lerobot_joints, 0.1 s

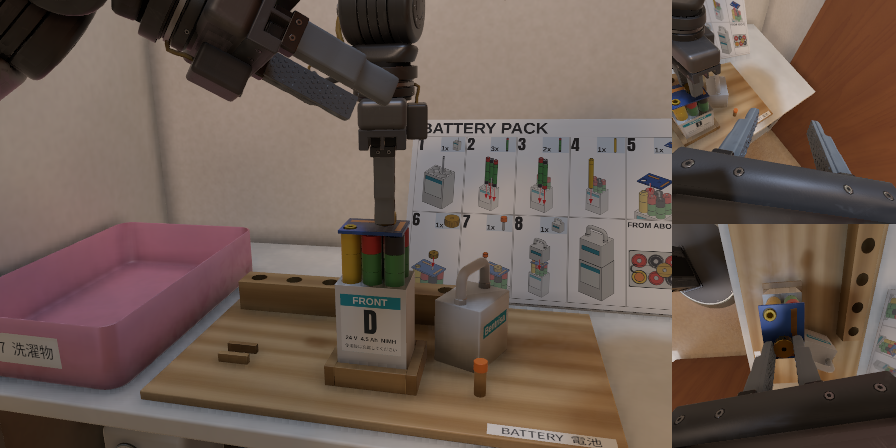R joints 89 37 -119 112 -62 -12 -105, 443 -269 1013, 0 0 -100, 100 -4 0, 23. L joints 26 -7 -79 120 -20 -72 58, 251 -249 1149, 28 -82 -50, -87 -44 22, 60. Torso joints 946. Camera -197 -267 1178, 96 8 -27, 7 -100 -4
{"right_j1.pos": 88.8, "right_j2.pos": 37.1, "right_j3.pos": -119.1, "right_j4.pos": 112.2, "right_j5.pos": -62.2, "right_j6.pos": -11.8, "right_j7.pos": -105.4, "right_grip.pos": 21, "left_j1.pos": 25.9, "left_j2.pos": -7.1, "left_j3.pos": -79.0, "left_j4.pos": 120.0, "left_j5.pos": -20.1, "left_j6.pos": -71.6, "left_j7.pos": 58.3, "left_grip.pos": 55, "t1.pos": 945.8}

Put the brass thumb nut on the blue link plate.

{"right_j1.pos": 86.7, "right_j2.pos": 37.9, "right_j3.pos": -116.0, "right_j4.pos": 111.9, "right_j5.pos": -64.5, "right_j6.pos": -12.7, "right_j7.pos": -73.7, "right_grip.pos": 16, "left_j1.pos": 25.8, "left_j2.pos": -7.2, "left_j3.pos": -78.7, "left_j4.pos": 120.0, "left_j5.pos": -20.5, "left_j6.pos": -71.6, "left_j7.pos": 58.4, "left_grip.pos": 55, "t1.pos": 945.3}
